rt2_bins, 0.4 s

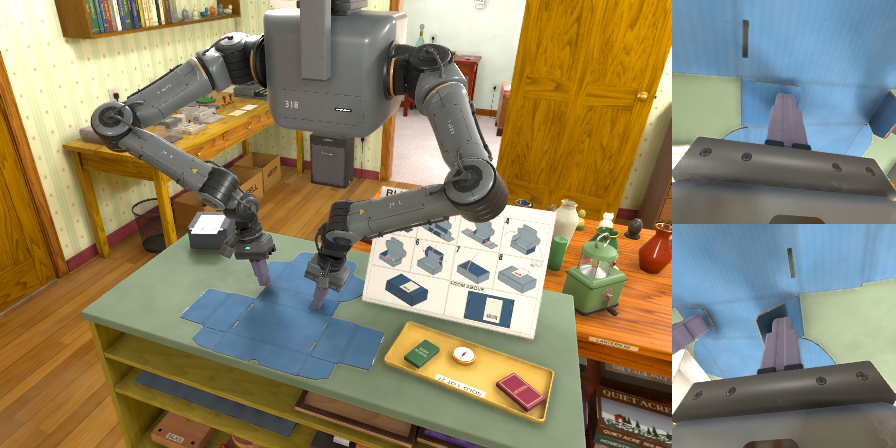R 252 -92 49, -1 23 -97, 0 -97 -23, 0. L 253 62 21, 0 -24 -97, 0 -97 24, 0. Base. Camera 1139 437 763, -82 -31 -47, -35 94 1

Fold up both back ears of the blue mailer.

0 129 148 106 128 128 128 254 128 128 130 128 128 128 255 128 128 128
